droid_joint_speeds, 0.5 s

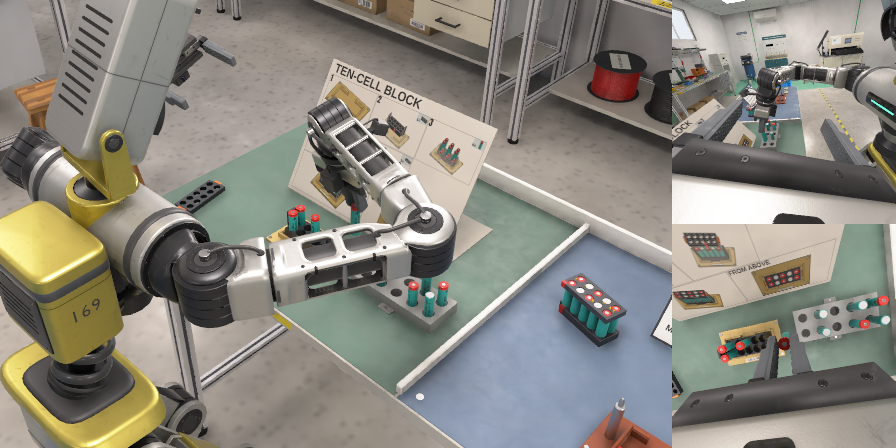R joints 94 38 -83 111 -101 93 74, 459 -123 165, 31 -1 -95, -4 -100 0, 17. L joints 39 39 3 123 -58 75 -41, 338 126 370, 3 -100 -7, -94 0 -33, 110. Torso joints 347. Base. Camera -387 -854 996, 58 53 -62, 68 -74 0

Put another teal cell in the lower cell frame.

[0.01, -0.51, -0.03, -0.16, -0.03, 0.06, 0.34, 1.00, 0.00, 0.00, 0.00, 0.00, 0.00, 0.00, 0.00, 0.00, 0.001, 0.000, 0.000, 0.000]
